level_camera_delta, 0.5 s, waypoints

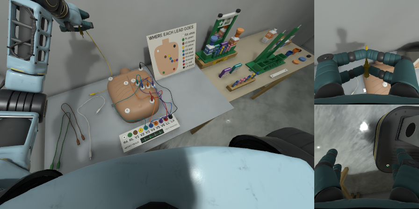R 304 930 -118, 1 100 -5, -98 0 -22, 112, tips 19 -66 131, 19 66 131, -19 66 131, -19 -66 131. L -334 257 525, -16 71 69, 97 0 23, 0, tips 19 4 108, 19 -6 108, -19 -11 108, -19 10 107. Base. Head -9 62. Camera 1440, 0 88 47, 100 0 0

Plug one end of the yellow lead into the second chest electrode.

R499500500500500500500t500500500i500500500m500500500r500500500 L499501500500500500501t500492493i500513488m500514489r500487490 B499567387 E500500
